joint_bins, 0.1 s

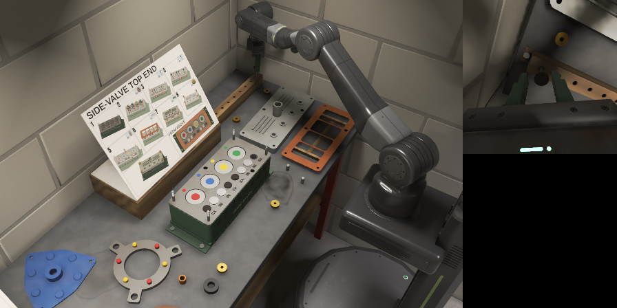R joints 20 73 23 0 84 -51, 746 -316 102, 0 0 -100, -51 86 0, 37. Torso joints 463. Base. Camera -27 996 1149, 39 -58 -71, -82 -57 0

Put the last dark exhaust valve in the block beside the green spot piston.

128 128 128 128 128 128 87 128 128 128 128
